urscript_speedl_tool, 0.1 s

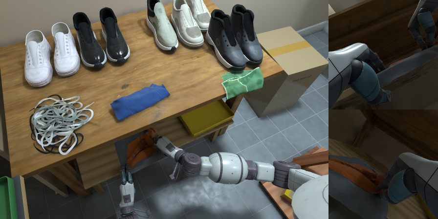R -24 1108 510, -37 83 42, -55 -56 62, 0, tips 18 47 153, 31 60 154, 5 63 154. L -178 1155 384, -19 29 94, 6 96 -29, 55, tips 22 -20 153, 30 -96 155, 6 -94 154. Base. Camera 1495, 1 83 56, 100 -1 0

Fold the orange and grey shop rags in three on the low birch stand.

speedl(in_tool([0.000, 0.000, 0.000, 0.00, 0.00, 0.00]), a=5) # right
rq_move(254) # right
set_thumb([0.000, 0.000, 0.000]) # right
set_index([0.000, 0.000, 0.000]) # right
set_middle([0.000, 0.000, 0.000]) # right
speedl(in_tool([0.003, 0.008, -0.004, 0.00, 0.00, 0.00]), a=5) # left
rq_move(137) # left
set_thumb([0.000, 0.000, 0.000]) # left
set_index([0.000, 0.000, 0.000]) # left
set_middle([-0.009, -0.012, 0.000]) # left
set_base([0.000, 0.000, 0.00])
